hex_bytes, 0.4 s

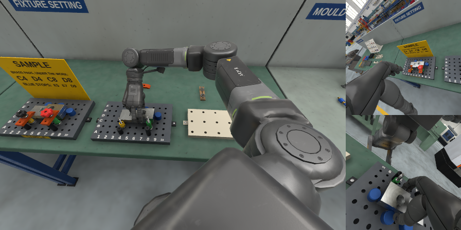R -135 475 383, 0 100 0, -8 0 -100, 62, tips 15 9 124, 24 85 126, 6 86 126, -10 43 56, -22 42 52. L -396 117 161, 0 100 0, 62 0 -79, 96, tips 15 12 123, 21 -106 124, 4 -106 125, -13 -107 122, -28 -104 102. Base. Head -38 51. Camera 546, 1 79 62, 100 -1 0

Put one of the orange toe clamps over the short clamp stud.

8017FB80280080080043E8017F68018017F28028067F67FD8027F383D8067EE833800800800800800800000800800800800800800800800800800800800800800800800800800800800
